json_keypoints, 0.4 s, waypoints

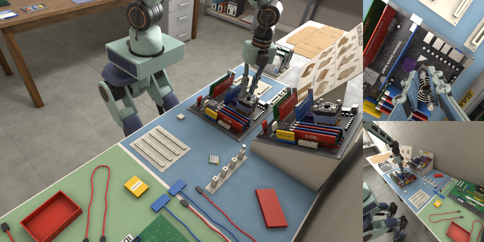R 457 135 95, 0 0 -100, 67 74 0, 18. Base. Camera 771 -612 630, -47 55 -69, 73 68 5
{"arm": {"points": [457.1, 134.3, 215.2, 444.4, 120.5, 95.1, 470.1, 148.8, 95.2]}, "base": [0.0, 0.0, 0.000]}

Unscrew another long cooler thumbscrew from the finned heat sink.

{"arm": {"points": [456.2, 133.5, 215.0, 438.0, 137.0, 94.9, 476.0, 132.1, 95.1]}, "base": [0.0, 0.2, 0.000]}
